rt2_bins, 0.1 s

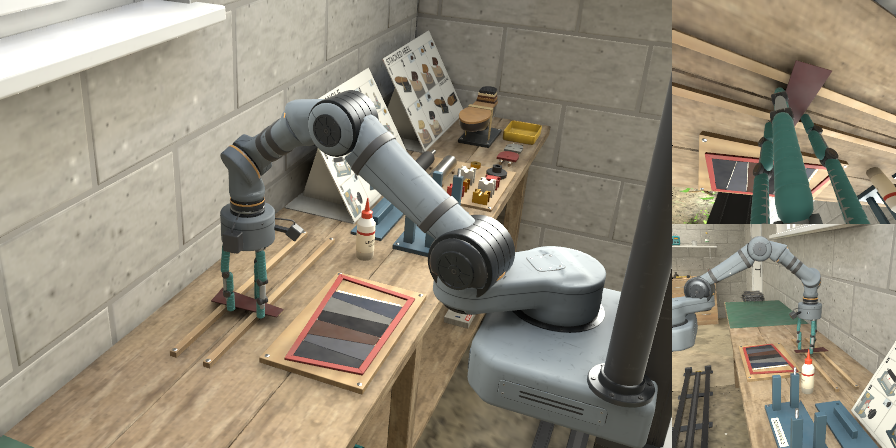R 623 15 27, -1 1 -100, 89 -45 -1, 57. Base. Camera -41 1135 855, 36 -82 -45, -91 -41 3

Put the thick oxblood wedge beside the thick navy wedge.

0 128 128 133 128 128 128 152 128 128 128
